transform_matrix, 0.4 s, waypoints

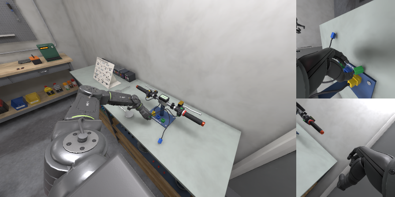R 390 -211 159, 62 16 -77, 74 19 64, 31, tips 12 9 91, 13 69 91, 5 36 62, -8 34 55, -18 32 50. L 499 422 68, 66 4 -75, 28 91 30, 28, tips 13 -19 104, 20 -60 105, 5 -59 105, -8 -34 56, -18 -33 50. Base. Head 43 40. Camera 114 59 692, 56 53 -64, 69 -73 0
right matrix: -0.254 0.745 0.617 0.390 0.967 0.193 0.164 -0.211 0.003 0.639 -0.770 0.159; gripper: 0.031; thumb: 0.012 0.009 0.091; index: 0.013 0.069 0.091; middle: 0.005 0.036 0.062; ring: -0.008 0.034 0.055; little: -0.018 0.032 0.050
left matrix: -0.698 0.279 0.659 0.499 0.405 0.913 0.043 0.422 -0.590 0.297 -0.751 0.068; gripper: 0.028; thumb: 0.013 -0.019 0.104; index: 0.020 -0.060 0.105; middle: 0.005 -0.059 0.105; ring: -0.008 -0.034 0.056; little: -0.018 -0.033 0.050
base: 0.000 0.000 0.000
head: 0.758 0.695

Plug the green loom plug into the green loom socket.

right matrix: -0.254 0.745 0.617 0.391 0.967 0.193 0.164 -0.211 0.003 0.639 -0.769 0.159; thumb: 0.013 0.009 0.091; index: 0.013 0.070 0.091; little: -0.018 0.032 0.049
left matrix: -0.699 0.277 0.659 0.507 0.403 0.914 0.043 0.422 -0.591 0.295 -0.751 0.059; gripper: 0.027; index: 0.020 -0.059 0.105
